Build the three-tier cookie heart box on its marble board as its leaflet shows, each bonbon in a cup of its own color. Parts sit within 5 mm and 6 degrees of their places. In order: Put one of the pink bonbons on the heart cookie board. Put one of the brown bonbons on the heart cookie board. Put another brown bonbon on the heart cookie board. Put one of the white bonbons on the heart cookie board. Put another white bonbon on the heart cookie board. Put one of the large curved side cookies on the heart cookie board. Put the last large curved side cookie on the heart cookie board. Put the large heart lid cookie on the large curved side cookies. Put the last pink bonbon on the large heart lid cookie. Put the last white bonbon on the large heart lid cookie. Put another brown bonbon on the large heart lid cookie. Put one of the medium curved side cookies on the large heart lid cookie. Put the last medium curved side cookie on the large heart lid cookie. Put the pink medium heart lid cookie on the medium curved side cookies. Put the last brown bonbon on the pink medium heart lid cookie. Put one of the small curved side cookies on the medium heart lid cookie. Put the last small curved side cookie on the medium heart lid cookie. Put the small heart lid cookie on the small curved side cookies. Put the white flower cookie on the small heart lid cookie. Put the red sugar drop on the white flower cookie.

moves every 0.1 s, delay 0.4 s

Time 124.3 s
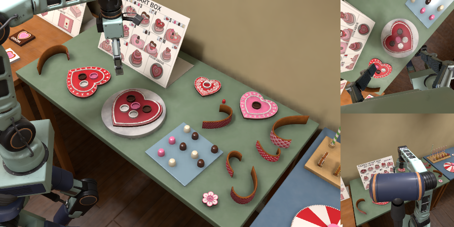C548 R455707496500600499515499401138e386632440

hold
R500498500
R500493500e500493500
R500486500e500485500
R500480500e500480500
R500475500e500479500
R500474500e500479500
R500477500e500480500
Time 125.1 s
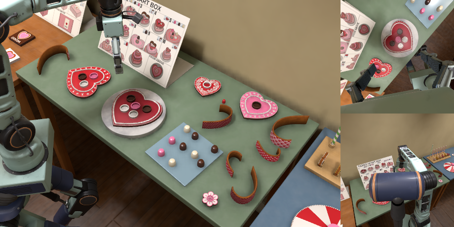C548 R455705496500600499515499401138e386631440

R500482500e500480500
R500481500e500480500
R500480500e500480500
R500480500e500480500
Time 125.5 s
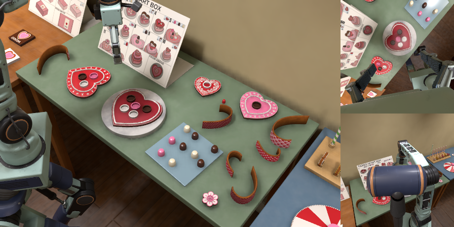C548 R455694496500600499515499401138e386622440

R500481500e500479500
R500480500e500479500
R500480500e500479500
R500481500e500479500
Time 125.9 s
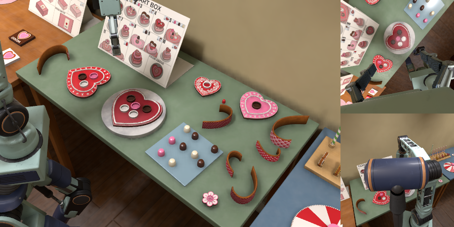C548 R455686496500600499515499401138e386614440

R500485500e500479500
R500490500e500485500
hold
hold
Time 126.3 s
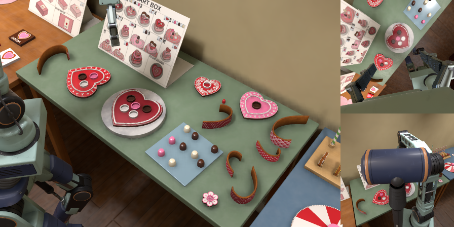C548 R455677496500600499515499401138e386604440

hold
hold
hold
B500499501
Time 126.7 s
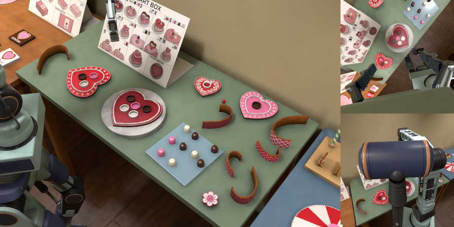C548 R455674496500600499515499401138e386598440

B502496507
B505491517
B509486527
B512481536
B515477545
B517473552
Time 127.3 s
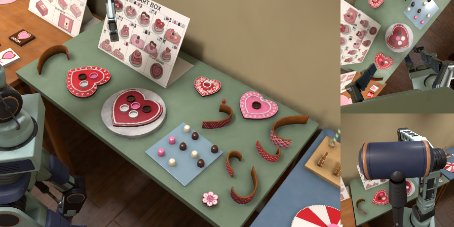C548 R455673496500600499516499401138e387598440

B519470558
B521468562
B523466567
B523466568
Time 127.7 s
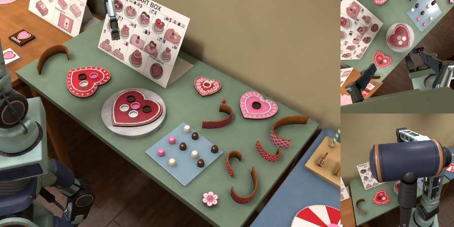C548 R453673498500600499526499403138e392598435

B523466568
B523466567
B522466565
B520469561
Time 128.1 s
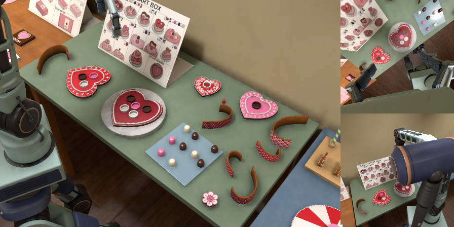C548 R451673500501600499544499410138e402598427

B518472556
B516475549
B514478542
B511483534
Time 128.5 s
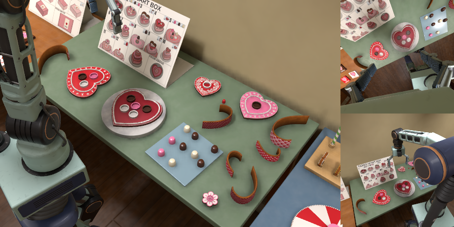C548 R448673503501600499561499421138e414598421

B508488524
B504493514
hold
hold
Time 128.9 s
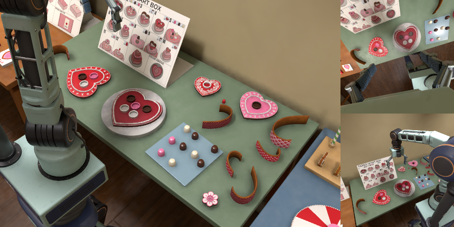C548 R445673504501600499572499431138e424598418

hold
hold
hold
hold
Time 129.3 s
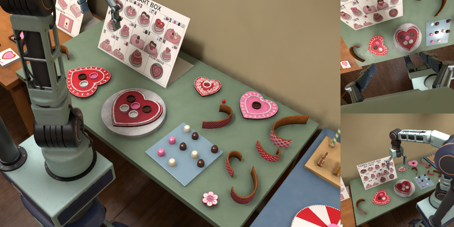C548 R444673504501600500576499435138e428598418

R505502497500501500500
R511505494500503500460
R518512489500506500460
R524521484500508500460
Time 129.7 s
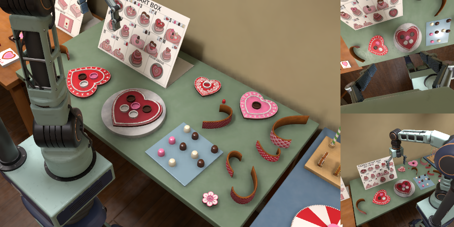C548 R443673504501600500576499435138e427598418

R528529482500509500460
R529534481500509500460
R528538480500509500460
R526539480500509500460
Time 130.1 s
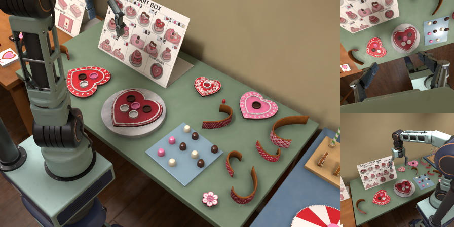C548 R449677501501600500571499430122e428598416

R525540480500509499466
R525541481500509499500
R524540481500509500500
R524540480500508500500
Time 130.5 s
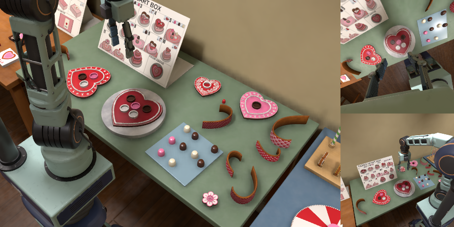C548 R461693492500600500561500421064e429598414

R523541479500508499500
R523540479500508499500
R523540478500508499500
R523540478500509500500
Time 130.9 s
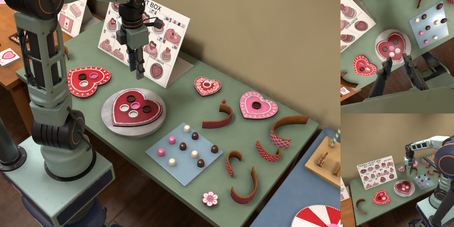C548 R472711484499600499550500413038e431598417

R522539477500509500500
R522538476500508499500
R523537474500508499500
R524535474500509499500
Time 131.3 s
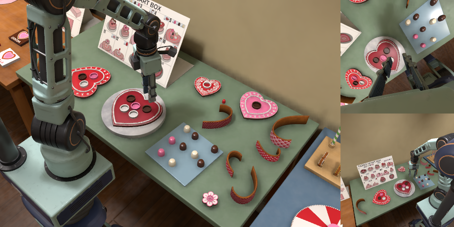C548 R482729474500600499539499408038e436600425

R523531473500509499500
R520523475500508499500
R515513481500506500500
R510506487500504500500
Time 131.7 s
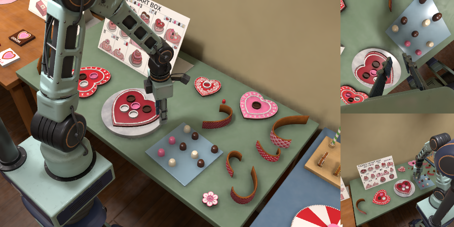C548 R492746463499600499527500404038e445605435

R505502494500502499500
hold
hold
hold
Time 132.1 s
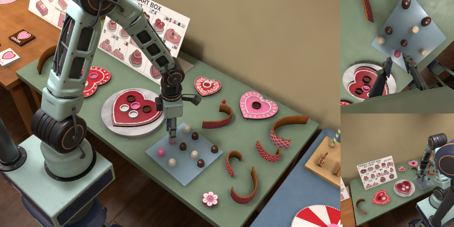C548 R500754453499600500516500401038e456609438

hold
R499502501
R499504502
R499506503
R500508504500500501500
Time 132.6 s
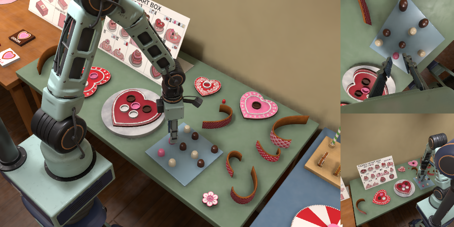C548 R501755452500600500515500401038e457610438

R500510502
R500510501500500500500
R499509500
R500507499
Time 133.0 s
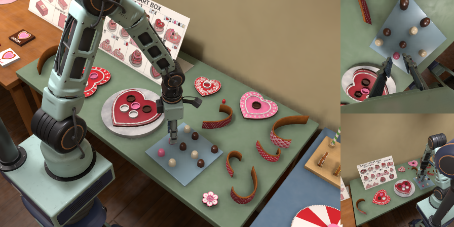C548 R500756453500600499515499401038e457610439

R500504500
R500502500
hold
R500500500
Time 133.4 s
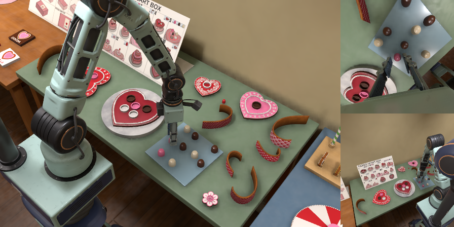C548 R500761454499600499515499401038e461613441

R500500500500500500486
hold
R500500500
hold
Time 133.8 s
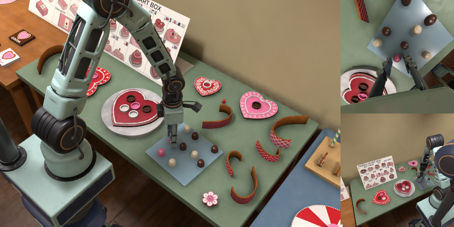C548 R500762454499600499515500401038e462613442

hold
hold
R499494501
R497488503500499500500
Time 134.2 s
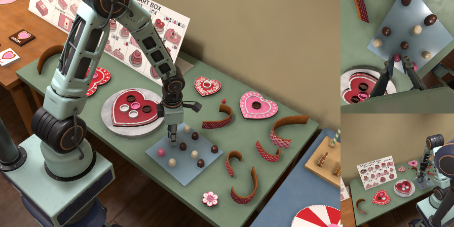C548 R500762454499600499515500401025e462613442

R490482512500496500500
R484478522500493500500
R476480531500491500500
R470484537500489500500
R467489538499488500500
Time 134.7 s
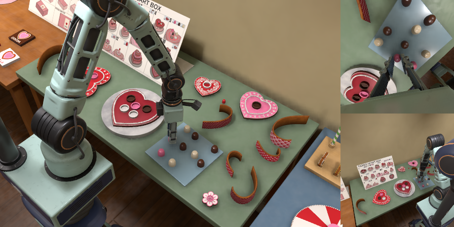C548 R499759454499600499515500401024e459612441

R466492538500487501500
R465496538500487501500
R465499537500488500500e482503513
R466503534500489500500e484505515
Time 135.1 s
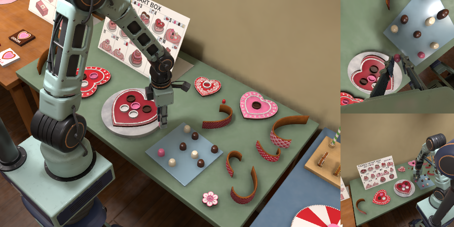C548 R490751467500600499528499404024e448608440

R471506529501490501500e490506514
R481508519501493501500e496506512
R490509510500496500500
hold
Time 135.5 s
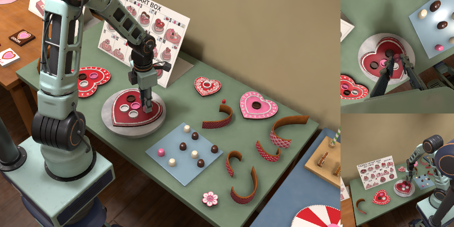C548 R477748482500600499544499410024e440608445

hold
hold
R500500500
hold
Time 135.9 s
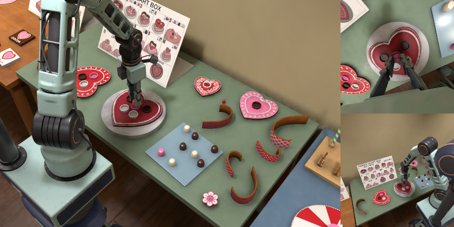C548 R466752492500600498556498417024e436610450

hold
hold
R500502500501500500500
R499504500
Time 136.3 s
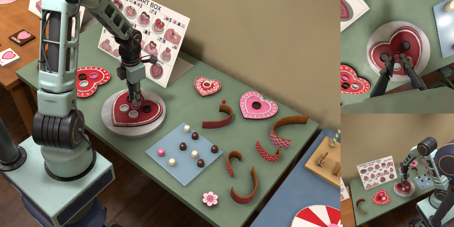C548 R466752493500600498556499417024e437611451

R499505500
R500504500
R501504501
R501504500
R500504500
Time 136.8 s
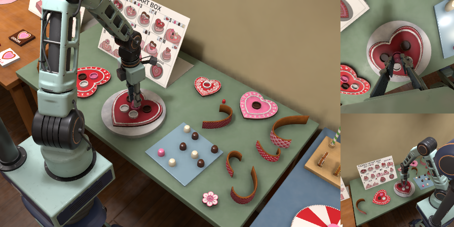C548 R465753493500600499556499417024e437611451

R500504500
R500503500
R500502500500500501509
hold
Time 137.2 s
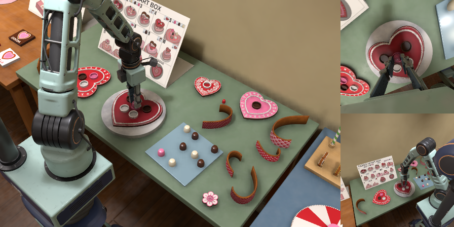C548 R465755493500600499556499417024e437612452

R500501499500500500500
hold
R499501500
hold
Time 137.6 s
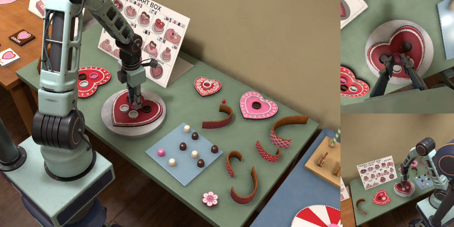C548 R465756493499600499556500417031e438612453

hold
hold
R500494499
R501487499
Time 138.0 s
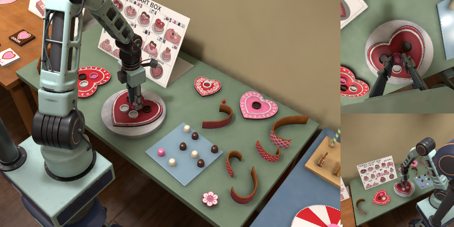C548 R465756493500600500556500417033e438612453

R506479496
R514476491500500500505
R527481482500499500500
R537490474500498500500
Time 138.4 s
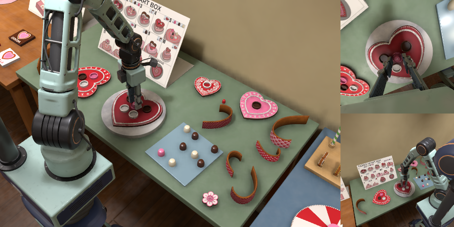C548 R465754493500600499556500417033e438612452

R542499468500498500500
R542505465500498500500
R540508463500498500500
R538511461499498500500
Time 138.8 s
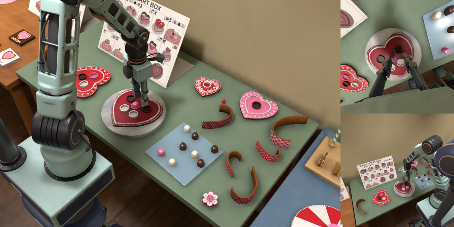C548 R474746487500600500557500418038e438608444

R536512459499498499500
R534512459500498499500
R530511459500498499500
R525509463
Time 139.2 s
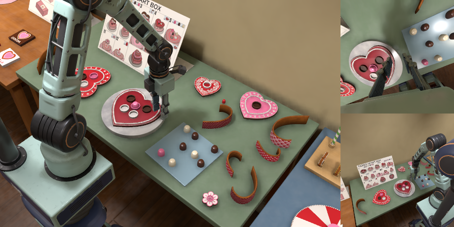C548 R492748471499600500559501419038e448607440

R518506472499499499500
R511503483
R505501492
R501500498
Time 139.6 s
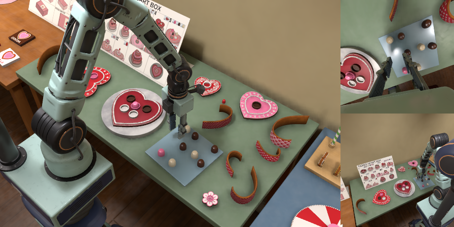C548 R506753453499600500562501421038e459610436

hold
hold
R500504500
R500509500
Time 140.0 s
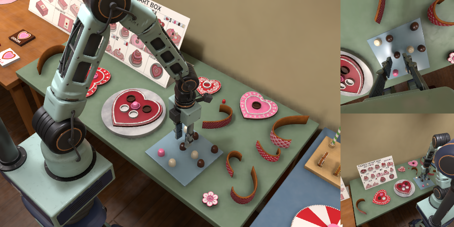C548 R510754447500600500562500422038e463611433

R500512501
R500512501
R500511500
R500508500
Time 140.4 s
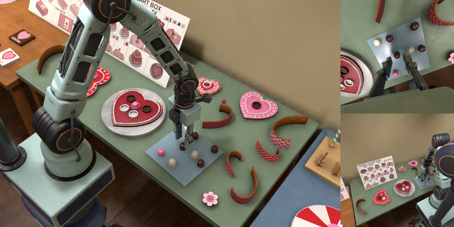C548 R510755447500600499562500422038e464611434

R500505500
R500503500
hold
hold
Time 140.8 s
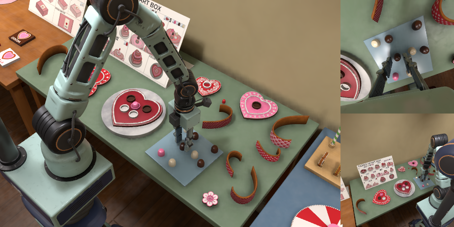C548 R510761447500600499562500422038e467614435

R500500500500500500485
hold
hold
hold
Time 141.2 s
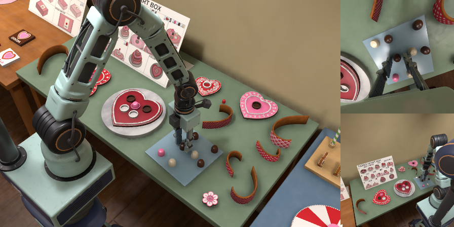C548 R510762447500600499562500422038e468614436

hold
hold
R499494502
R496489506
R489485516
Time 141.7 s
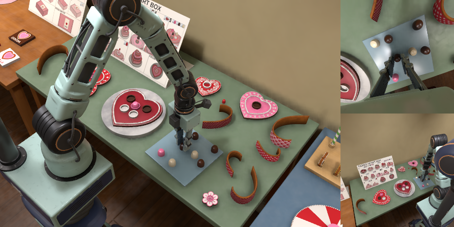C548 R510762447500600499562500422024e468614436

R483484527500501501500
R477485535500502500500
R473487540500502500500
R470489541500502500500
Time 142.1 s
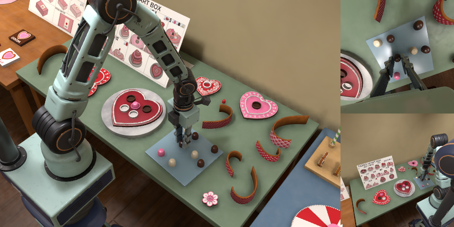C548 R508758449500600499562500422024e466613436

R469491541500502500500
R467493540500502500500
R466495538500502501500
R468499534500502501500
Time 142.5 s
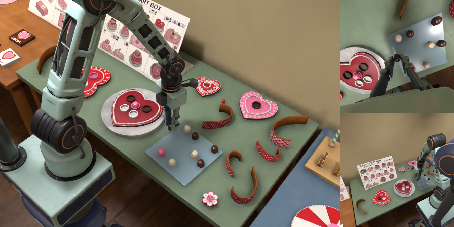C548 R498752465500600499560500420024e456610439

R472503528500502500500
R481507519e490505512
R490508510501501501500e495505510
R496505504e500503505
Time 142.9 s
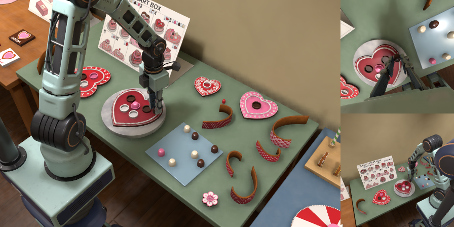C548 R485749480500600499558499418024e446609445

hold
hold
hold
R500502500
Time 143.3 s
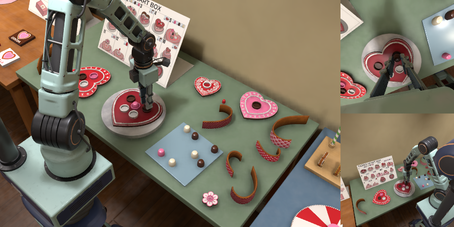C548 R476752489500600498556499417024e441611450

R500504500
R500504500
R500504500
R500504500
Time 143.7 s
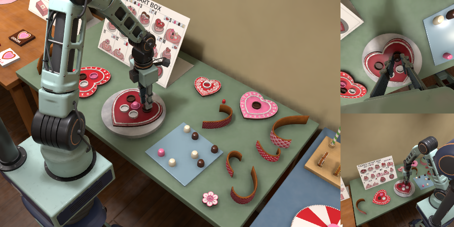C548 R476752489500600499556499417024e441611450

R500505500
R500504500
R500504500
hold
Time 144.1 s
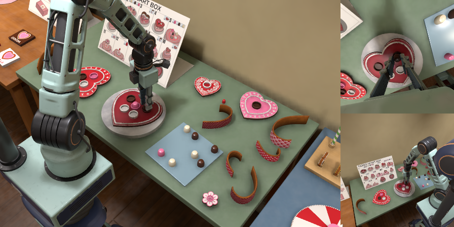C548 R476754489499600499556499417024e442612451

R500502500500500499509
hold
hold
hold
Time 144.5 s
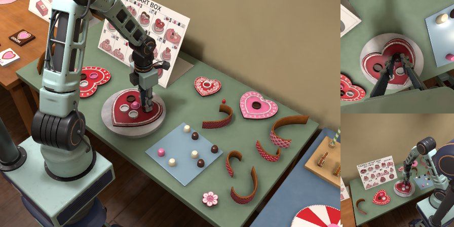C548 R476756489499600499556499417024e443613453

hold
hold
hold
hold
hold
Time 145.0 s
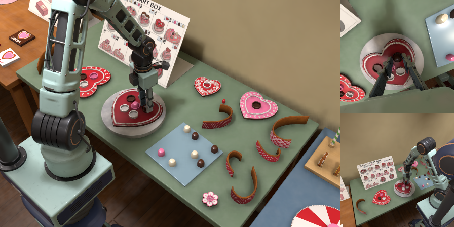C548 R476756489500600499556499417033e442613453

R500494500
R501486500
R504476498500497500500
R508471494500493501505
R518475487500487501500
R528484481500481500500
R535495477500475500500
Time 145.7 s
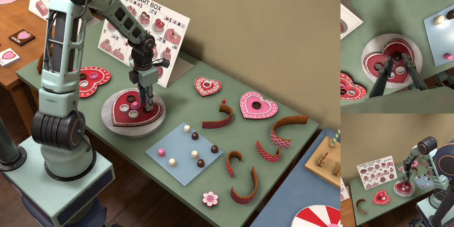C548 R476753489500600499556499417033e441612451

R540504474500471500500
R542511472500470500500
R541514473500471500500
R540516474500471500500
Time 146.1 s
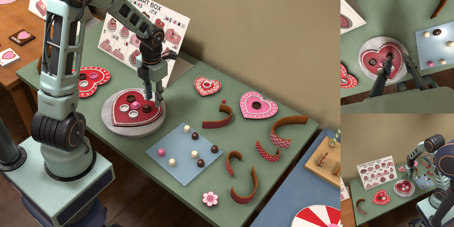C548 R486743483500600499574500432038e443607442

R539517473500471499500
R536515475500473499500
R532512478500476499500
R524507485500483500500
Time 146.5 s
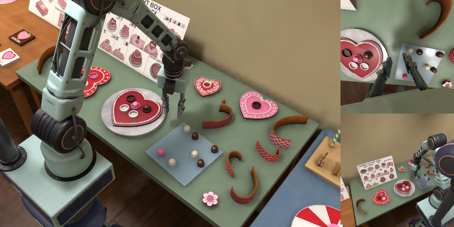C548 R504747471499600500596501471038e455609439

R515503490499489500500
R506501495
R501500499500499499500
R500500500
